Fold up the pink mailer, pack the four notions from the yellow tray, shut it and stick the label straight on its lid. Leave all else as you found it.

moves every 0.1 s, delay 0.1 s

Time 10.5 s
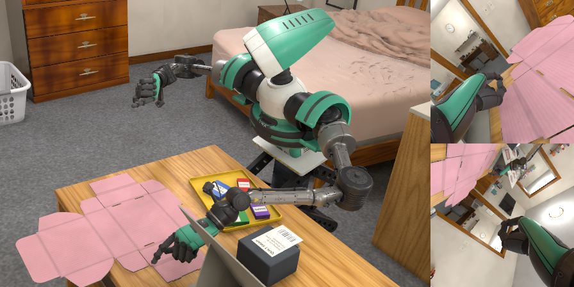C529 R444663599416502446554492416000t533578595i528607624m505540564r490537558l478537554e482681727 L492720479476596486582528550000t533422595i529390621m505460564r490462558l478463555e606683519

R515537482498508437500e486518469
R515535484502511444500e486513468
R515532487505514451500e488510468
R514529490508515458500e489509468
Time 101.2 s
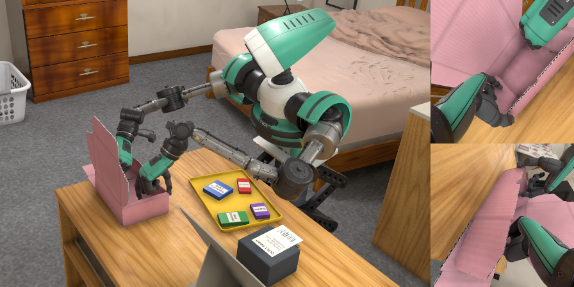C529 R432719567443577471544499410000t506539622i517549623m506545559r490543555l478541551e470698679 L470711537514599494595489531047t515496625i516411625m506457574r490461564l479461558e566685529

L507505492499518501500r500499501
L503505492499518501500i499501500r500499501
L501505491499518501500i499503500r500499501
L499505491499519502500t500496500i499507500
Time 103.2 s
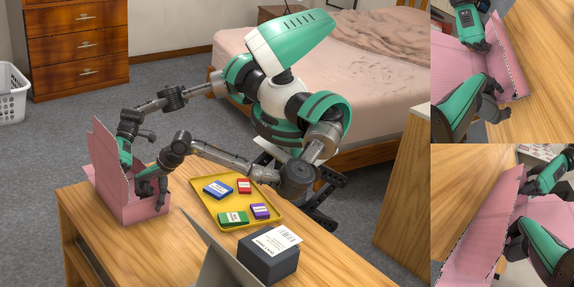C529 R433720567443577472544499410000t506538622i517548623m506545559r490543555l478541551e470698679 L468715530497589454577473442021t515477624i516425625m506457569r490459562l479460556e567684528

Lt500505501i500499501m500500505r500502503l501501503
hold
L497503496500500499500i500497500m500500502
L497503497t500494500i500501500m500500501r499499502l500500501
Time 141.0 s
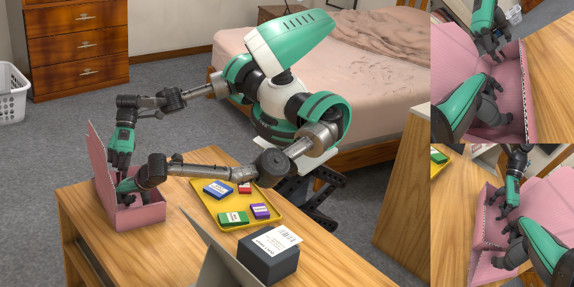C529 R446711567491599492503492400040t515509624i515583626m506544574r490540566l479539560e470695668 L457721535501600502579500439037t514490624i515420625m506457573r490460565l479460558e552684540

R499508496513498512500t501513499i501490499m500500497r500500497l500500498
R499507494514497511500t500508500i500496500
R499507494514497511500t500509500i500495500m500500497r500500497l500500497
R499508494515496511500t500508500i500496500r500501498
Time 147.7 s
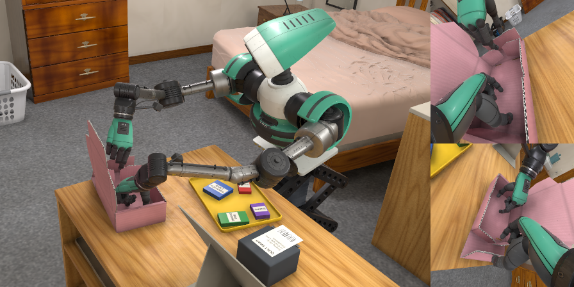C529 R441703572480597510518514403027t515513624i515568625m506544573r490540565l478539559e470685661 L457721535501600502579500439037t514490624i515420625m506457573r490460565l479460558e552684539

R480487530494495485500t500496500i500508500
R477493534495494486500t500498500
R483499524497495491500t500501500
R492502508500498496500t500503500
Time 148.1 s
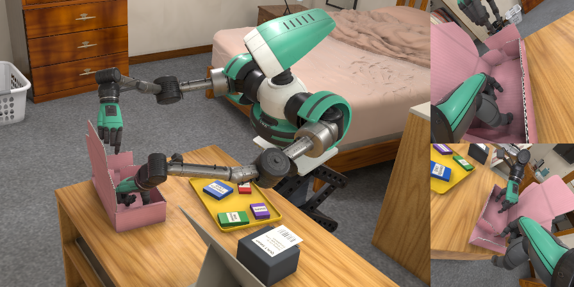C529 R435697584499600500527500404032t515512624i515574625m506544574r490540566l479539559e468684668 L457721535501600502579500439037t514490624i515420625m506457573r490460565l479460558e552684539

Rt500504500
Rt500505500
R498502498
hold
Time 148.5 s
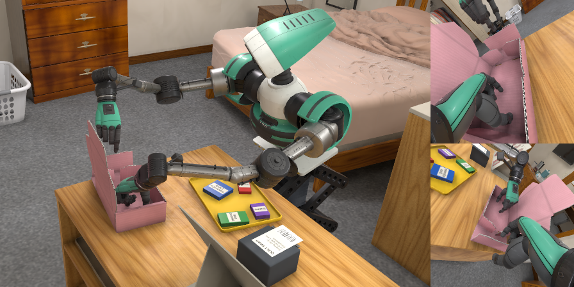C529 R434697585500600500528500404028t515517624i515575625m506544574r490540566l479539559e467684668 L457721535501600502579500439037t514490624i515420625m506457573r490460565l479460558e552684539

R499511496t500504500i500495500
R502526491t500505500
R502536490i500495500
R500534493t500504500i500496500
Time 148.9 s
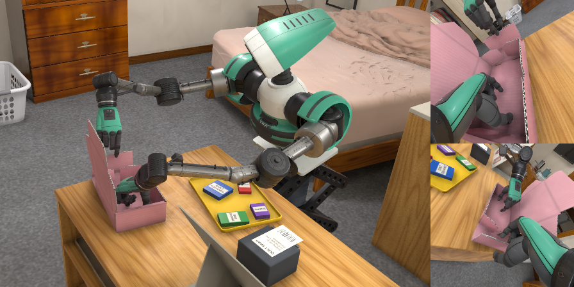C529 R435703583500600501528500404021t515521624i515571626m506544574r490540566l479539559e468686668 L457721535501600502579500439037t514490624i515420625m506457573r490460565l479460558e552684539

R499524497t500504500
R498513499t500503499i500496499
Rt501510498i501489498m500500498r500500498l500500498
Rt501515496i502484495m500500497r500500497
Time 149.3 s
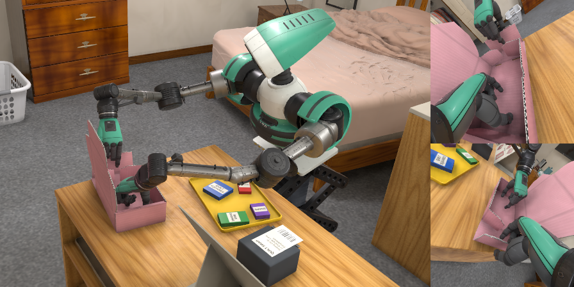C529 R435711583500600500528500404014t515526624i516566625m506544574r490540566l479539559e469691669 L457721535501600502579500439037t514490624i515420625m506457573r490460565l479460558e552684539

Rt501514497i502486496m500500497r500500497l501500497
Rt501515495i502486495m500500497r500500497
Rt501511496m500500497r500500497l501501498
Rt501512496i502489496m500500497r500500497l500500498
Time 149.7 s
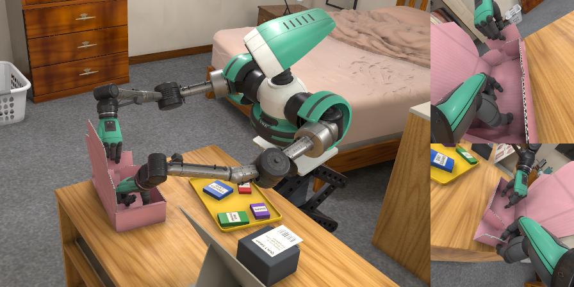C529 R435711583500600500528500404000t516539621i517552622m506544570r490540562l479539556e469691669 L457721535501600502579500439037t514490624i515420625m506457573r490460565l479460558e552684539

Rt501512496m500500497r500500497l500500498
Rt501513495i502488495m500500497l500500498
Rt501514495i501487495m500500497r500501497l500501498
Rm500500497l500501498
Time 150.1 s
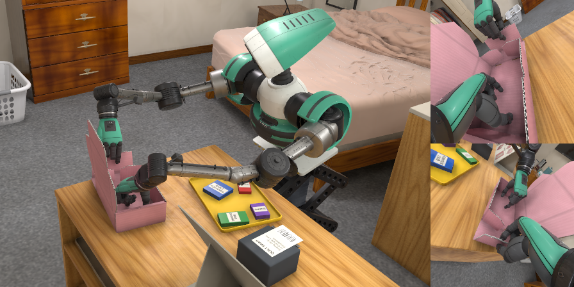C529 R435711583500600500528500404000t516539622i518552622m506544566r490540559l479540553e469691669 L457721535501600502579500439037t514490624i515420625m506457573r490460565l479460558e552684539

Rt502515494i503486494
Rt502516494i503486494m500501498r500501499l500501499
hold
Ri497485493r499501499l500501499
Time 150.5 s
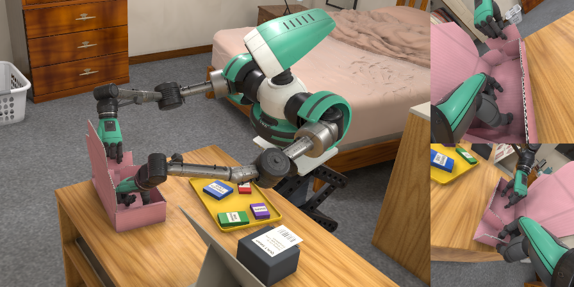C529 R435711583500600500528500404000t516539622i525550623m506544563r490541557l478541552e469691669 L457721535501600502579500439037t515490624i515420625m506457573r490460565l479460558e552684539

Rt502517494r499501499
hold
Rt505517493r500501499
hold
hold
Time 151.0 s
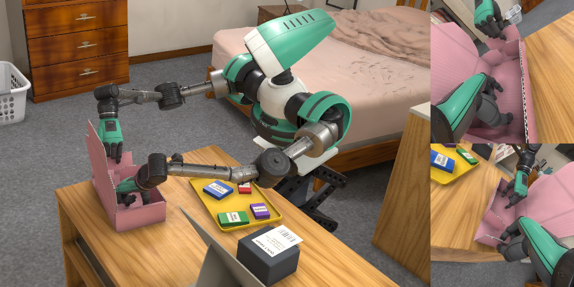C529 R436711583500600500528500404000t514539622i518551623m506545563r490543556l478542551e469691669 L457721535501600502579500439037t514490624i515420625m506457573r490460565l479460558e552684540

R497497497
R498491496
R498487495
R498486495t507517493
R499487494501500500500
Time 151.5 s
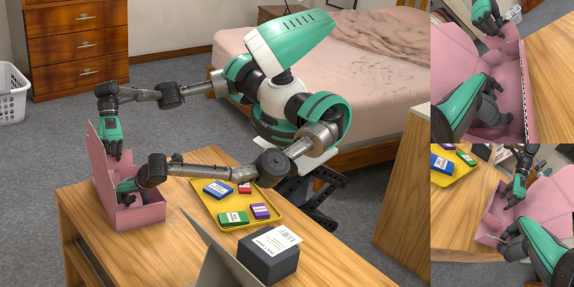C529 R436708582500600501528500404000t514539622i518551623m506545563r490543556l478542551e469689668 L457721535501600502579500439037t514490624i515420625m506457573r490460565l479460558e552684539

R500488492503500501500
R501487491504500501500
R502487491503500501500t506518493i502483492
R501490494
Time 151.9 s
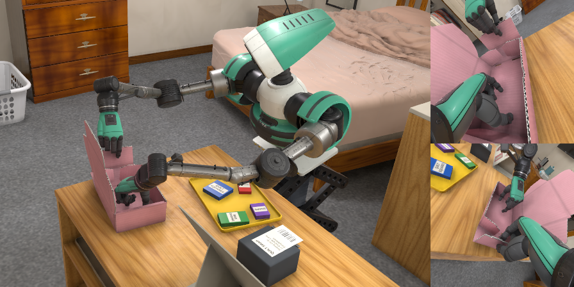C529 R437703580499600504528504404000t516539623i518551624m506545563r490543556l478542551e469686665 L456721535500600502579501439037t515491624i515421625m506457573r490460565l479460558e552684539

hold
Ri502481491
hold
R499499497501500500500
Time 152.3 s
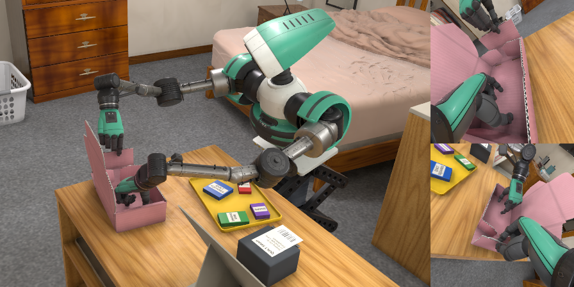C529 R437701579499600505528505404000t517539623i518552624m506545563r490543556l478542551e469684663 L456721535501600502579500439037t515490624i515420625m506457573r490460565l479460558e552684539

R501497493503500501500
R503494488504500501500
R505492485505500501500
R505491485505500501500
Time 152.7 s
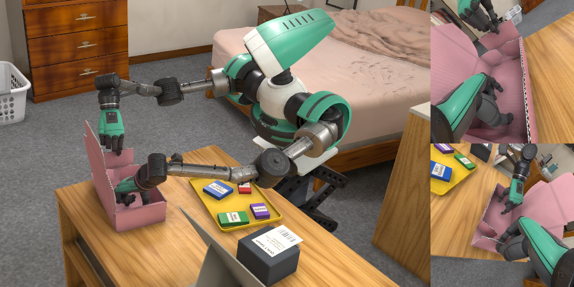C529 R438700578498600508528508404000t517539623i517551624m506545563r490543556l478542551e469682660 L456721535501600502579501439037t515491624i515420625m506457573r490460565l479460558e552684539

R506490484504500501500t504520492i503483492
R506491483504500502500
R507492482504500502500
R507496483505500501500t500518492i502484492
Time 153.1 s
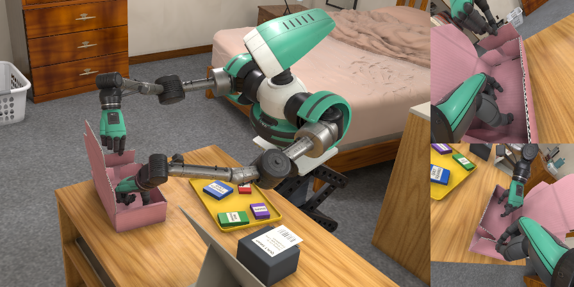C529 R440696573496599514527515405000t517541623i518548623m506545563r490543556l478542551e471677653 L456721535500600503579502439037t515491624i515420625m506457573r490460565l479460558e552684539

R505504484506500501500 Lt501498501i500499500m500500501r500500501l500500501
R504506485505500501500t498498502i498503502m500499511r500498510l501497509
R502505490503500501500t500501502i499501501 Lm500500501r500500501
Rt500502501 Lt501497501
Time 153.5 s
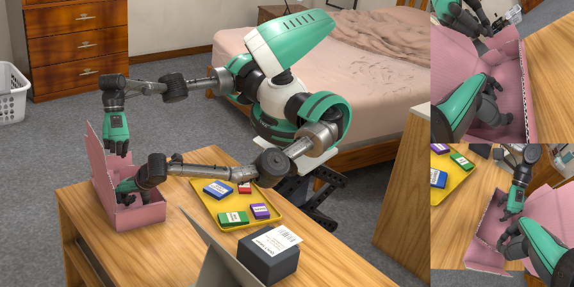C529 R443696567495598521527522406000t515540623i517551625m507544565r490542558l478541553e475672645 L457721535501600502579500438038t514490624i515418625m506457574r490460565l478461559e551684540

R498502498t501505498i501494498
Rt502514494i503485494m500500498r500500498l500501498 L498502498500500500500
Rt502521491i504477490m500500497r500500497l501500497 Li500499501
Rt502522490i503477489m500500497r500500497l501500497
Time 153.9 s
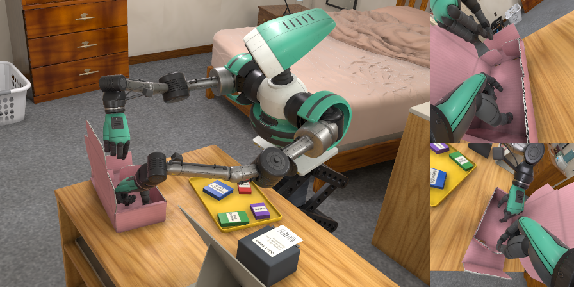C529 R444696566494597522527523406000t515541624i518551625m506544573r490541565l479539559e475671644 L457721535502600501579499438037t515489625i515418625m506457574r490460566l478460559e551683540

Rm500500497r500500497l501501498 Lt500500499
Rt504520491i504480490m500500497r500500497l501500498 L501503500t499500500
Rt504519491m500500497l500500498
R499502500500503500500t504516492i504484492m500500499 L500506500t500501500
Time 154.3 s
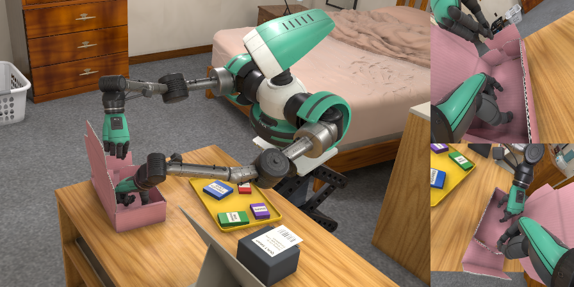C529 R443696566494597522527523406000t512542623i517549625m506544569r490541561l479540556e475671644 L456721534501600502579500438036t515488624i515418626m506457574r490460566l478460559e552684539

R498502501499509500500t503508496i503494497m500500503r500500502l500500502 L500510500
R498502502498513501500t502494500i500510501m500500506r500500504l500500503 L500514500i500498499
R497502502498514501500t501490501i499514502m500500506r500500504l500500503 L500518499
R497503501498514501500t500489501i498513502r500500504l500500503 L500519499
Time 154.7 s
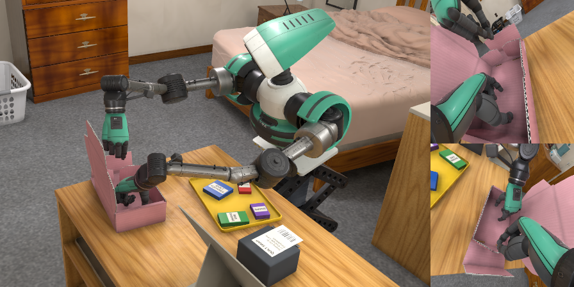C529 R443696566495598521517521404000t514540623i519551625m507544571r490540562l479539556e474673647 L456721535500600501579501439036t515489624i515419626m506457574r490460566l478460559e551684540

R496503500498514500500i499508501r500500502 L501519498501500499500
R496503500498514500500t500494500i499505499r500500502 L501519498
R496502500498513501500t501497500i499502499
R496502500498514501500t501495500i499504499
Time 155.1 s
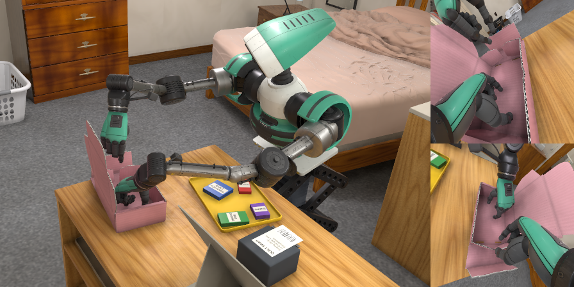C529 R443696567498598518497518402010t514529623i516565626m506544574r490540566l479539559e472677652 L456722535501600501579500439037t515489624i515418625m506457574r490460566l478460559e551684540

R496503500498514501500t501498501 Lt501499501i501497501
R496503500498514501500t500493501i499507500
R496502501498514501500t500498500i499503500
R497502501498514500500t500494500i499507500
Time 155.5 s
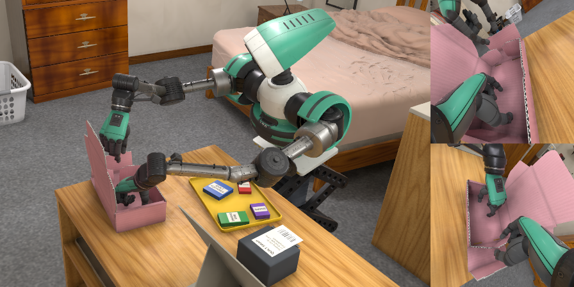C529 R442696568499599515478515404017t515525624i515569625m507544574r490540566l479539559e470680655 L456721535501600501579500439037t515489624i515418625m506457574r490460566l478460559e551684540

R496502501498513500500t501499500i500502500
R496503500498513501500t500494500i500506500 Lt501499501
R496503500498514501500t500499500i500501500
R496503500498514501500t500494500i500505500
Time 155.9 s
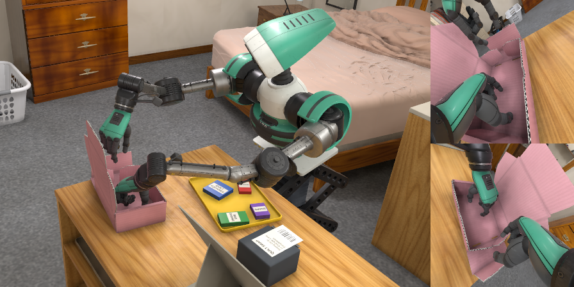C529 R442696569501599512459511409024t515520624i515575626m507544574r490540566l479539559e470682658 L456721535501600501579500439036t515489624i515418625m506457574r490460566l478460559e551684540

R496502500498514501500t500499500i500501500
R497502500498514500500t500494500i500505500e498499504
R497502500498514500500t500499500i500501500 Li501496501
R496502500498513501500t500494500i500504500
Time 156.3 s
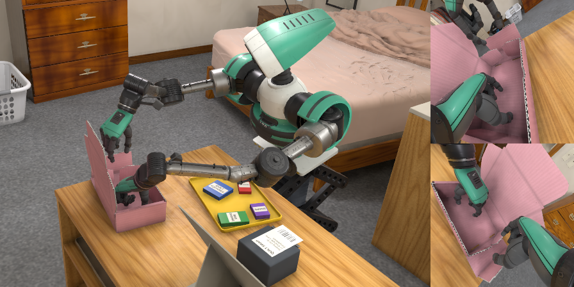C529 R441697569502600508442507419030t515516624i515579626m507544574r490540566l479539559e469683660 L456721535501600501579500439036t515489625i515418625m506457574r490460566l478460559e551684540

R496503500499513501500t500498500i500501500
R496503501499514501500t500494500i500505500 Li501496500
R497503501498514501500t500497500i500501500
R497503501498514501500t500495500i500505500
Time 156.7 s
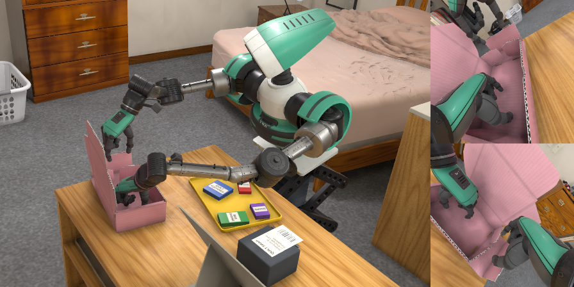C529 R440697570501600505427504432037t514511624i515582626m507544574r490540566l479539559e469683661 L456721535501600501579500439036t515488625i515418626m506457574r490460566l478460559e551684540

R497503500498514500500i500502500 Lt501500500i501496500
R496503499498514500500t500495500i500506500
R496503500499513501500t500494500i500507500
R497503500499510501500
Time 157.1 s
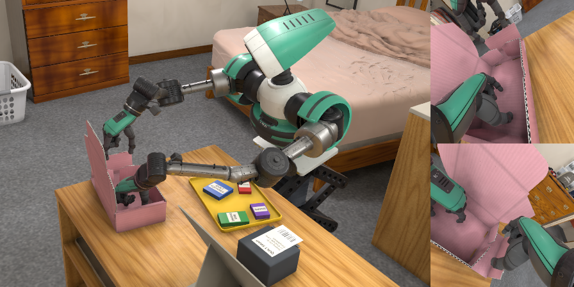C529 R440697571501600501415501448044t514506624i515587626m507544574r490540566l479539559e469684661 L456721535501600501579500439036t515489624i515418625m506457574r490460566l478460559e551684540

hold
hold
hold
R496517498t501499500
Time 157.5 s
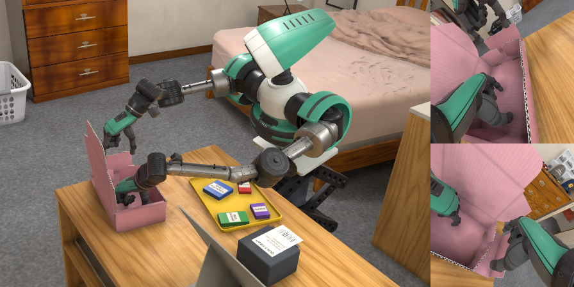C529 R440697571500600499410499456051t514502624i515592626m507544574r490540566l479539559e470684660 L456721535501600501579500439036t515489624i515418625m506457574r490460566l478460559e551684540

R494532497t501498500i501502500 Li501495500
R494541496i500502500
R496538494t500497500i500503500e502513504
R501526489t500496500i500504500
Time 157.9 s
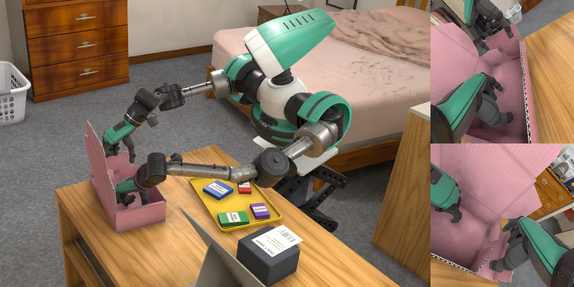C529 R438707571500600500410500456054t515500624i515594626m507544574r490540566l479539559e470689661 L456721535501600501579500439036t515489624i515418625m506457574r490460566l478460559e551684540

R505511485i500502500
R508502481t500497500i500502500 Lt501500501
R508501481t500496500i500503500
R506502483t501494500i501505499
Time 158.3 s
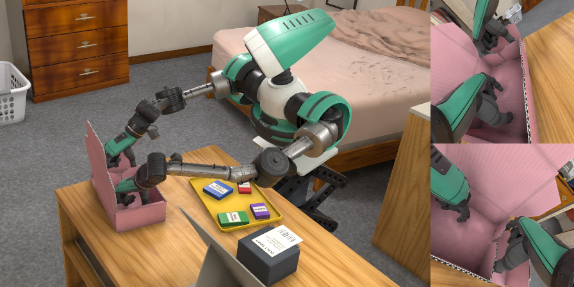C529 R440713566500600500410500456059t514496624i515598626m507544574r490540566l479539559e472690658 L456721535501600501579500439036t515489624i515418625m506457574r490460566l478460559e551684540

R505502486 Li500496501
R505502487t504494498i501505498
R505502487t505493498i502508498
R504502487t504493498i501509497 Lt502499500
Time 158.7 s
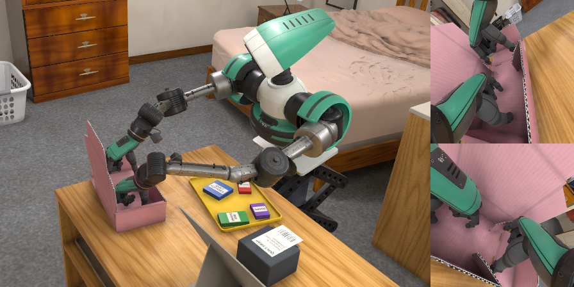C529 R443713561500600500410500456063t513493624i514599626m507544574r490540566l479539559e473690653 L456721535501600501579500439037t515489625i515418626m506457574r490460566l478460559e551684540

R503502488t503495498i501508497 Li500495500
R502502492i501507498
hold
Rt504497499
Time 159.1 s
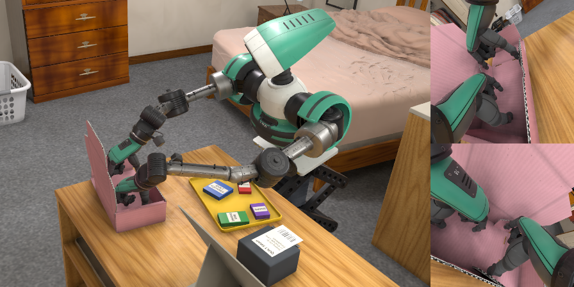C529 R445713557500600500410500456069t516490623i515604624m507544574r490540566l479539559e475689650 L456721535501600501579500438037t515489624i515418626m506457574r490460566l478460559e551684540

Rt504498500
Rt503499500i500501500
Rt502500500
Rt501501500i500499500
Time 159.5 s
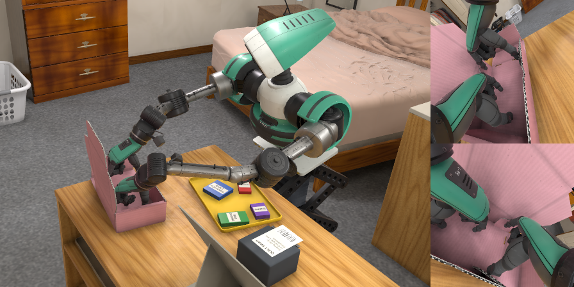C529 R445713557500600499410500455070t517491623i516608623m507544574r490540566l479539559e475689650 L456721535501600501579500438037t515489624i515418626m506457574r490460566l478460559e551684540

Rt500501500i500499500
Rt499502500
Ri500502499
Rt499501500 Li500496500
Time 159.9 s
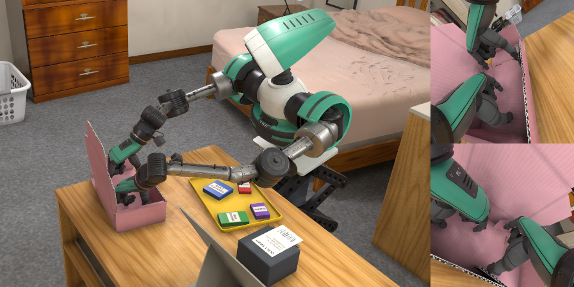C529 R445713557500600499410500456065t518493623i516602625m507544574r490540566l479539559e475689650 L456721535501600501579500438037t515489624i515417626m506457574r490460566l478460559e551684540

R497502499t498503502i499501500
R493492507499500500500t498503502
R487477519497500499500t498503502 Lt503500501
R483467528493500499500t499501500i500499500
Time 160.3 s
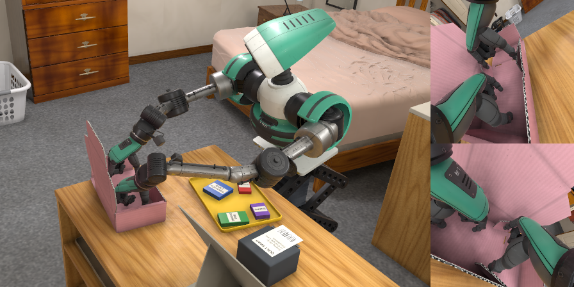C529 R445711558500600499410499456061t516496625i515601625m507544574r490540566l479539559e474689651 L456721535501600501579500438037t515489624i515417626m506457574r490460566l478460559e551684540

R483466530489501499500t500507500i500492502m500500498r500500498l500500499e486497536
R483474534486501497500t501516501i501482503m500500497r500500497l500500497e487504544
R481483539484501496500t501523500i501476503m500500497r500500497l501500497e490512553 Li500497500
R480499539482500496500t500490498i500504498m500500502r500500501l500500502e496521558
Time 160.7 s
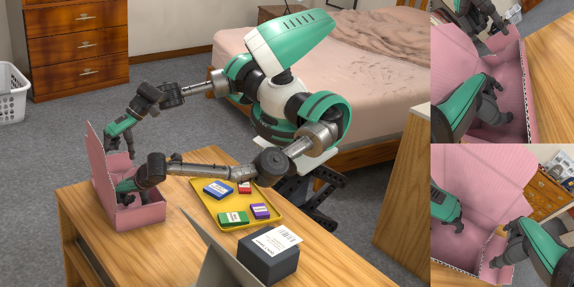C529 R439697570500599484410494457048t515505627i515592627m507544573r490540565l478539558e469688666 L456721535501600501579500438037t515489624i515417625m506457574r490460566l478460559e551683540

R481511535482498496500t499488498i499511498l500500503
R484523529482496495500t500499499i500501499m499500500r500501500l500500501
R486531524482495495500t500495499i500504499m500500501r500500501l500500501
R489540516484495495500t500503500i500495500m500500499r499500500l500500499
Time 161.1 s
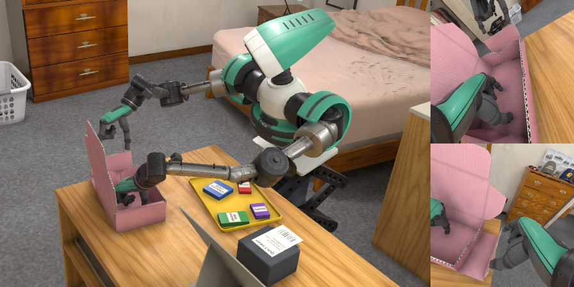C529 R433699585506591460411487457049t515504625i515591627m506544574r490540565l478539559e470697689 L456721535501600501579500438037t515489624i515418625m506457574r490460566l478460559e551684540

R492546509486496495500t500493499i500506499m500500501r500500501l500500501 Lt503499501
R495537503490497497500i500504499r500500501
R497519500t500495499
hold
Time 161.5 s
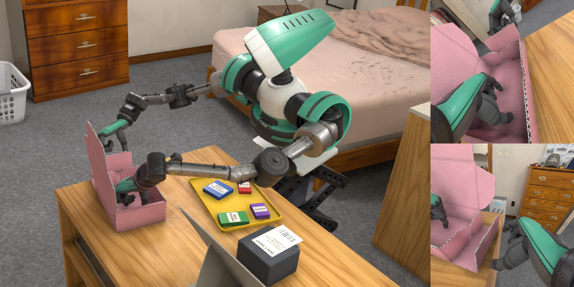C529 R431714589513581443412483455052t515501625i515593626m506544574r490540566l478539560e477706703 L456721535501600501579499438037t515489625i515418625m506457574r490460566l478460559e551684540

Lt503499500
hold
hold
R498503498
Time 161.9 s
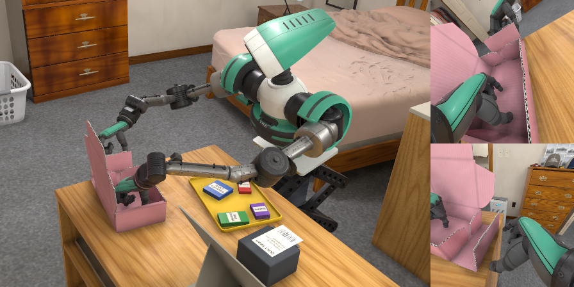C529 R431715589513580442413482455056t515499624i515595625m506544574r490540566l478539560e478706703 L456721535501600501579500438037t515489624i515418625m506457574r490460566l478460559e551684540

R498503497
hold
hold
R502510495500503500500
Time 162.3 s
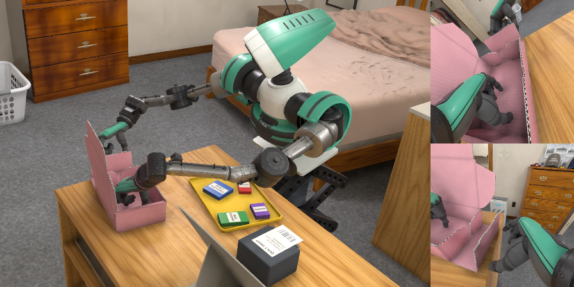C529 R431715589513581442413482455056t515499624i515595625m506544574r490540566l478539560e478706703 L456721535501600501579500438037t515489624i515417625m506457574r490460566l478460559e551684540

R505517491500506500500t500498500i500502500
R507515490500508501500
R505505490499509503500
R504502491499510504500
